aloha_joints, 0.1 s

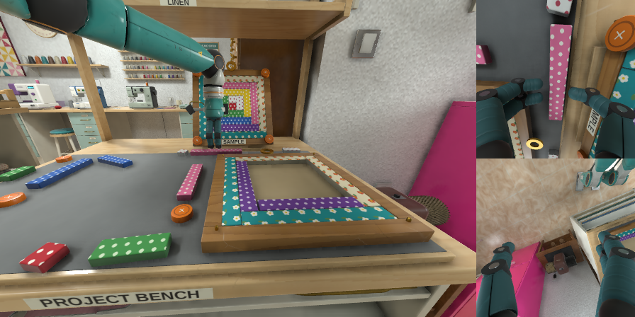R joints 97 126 -43 118 126 -108 -61, 294 -419 334, 0 0 -100, 0 100 0, 126, tips 0 -75 146, 12 74 147, -12 74 147. L joints 104 51 -85 58 -80 80 48, 636 246 39, -4 -2 -100, 94 35 -5, 35, tips 0 27 129, 12 -25 131, -12 -25 131. Torso joints 410. Base. Head 18 22. Camera 188 28 196, 88 28 -37, 30 -95 0
[1.807, 0.895, -1.478, 1.012, -1.401, 1.401, 0.846, 0.28, 0.000, 0.027, 0.129, 0.012, -0.025, 0.131, -0.012, -0.025, 0.131, 1.686, 2.193, -0.750, 2.062, 2.204, -1.892, -1.068, 1.00, 0.000, -0.075, 0.146, 0.012, 0.074, 0.147, -0.012, 0.074, 0.147, 0.410, 0.000, 0.000, 0.000, 0.309, 0.384]

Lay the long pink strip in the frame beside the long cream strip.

[1.805, 0.895, -1.480, 1.008, -1.406, 1.396, 0.845, 0.28, 0.000, 0.027, 0.129, 0.012, -0.025, 0.131, -0.012, -0.025, 0.131, 1.686, 2.193, -0.751, 2.061, 2.204, -1.892, -1.069, 1.00, 0.000, -0.075, 0.146, 0.012, 0.074, 0.147, -0.012, 0.074, 0.147, 0.410, 0.000, 0.000, 0.000, 0.308, 0.384]
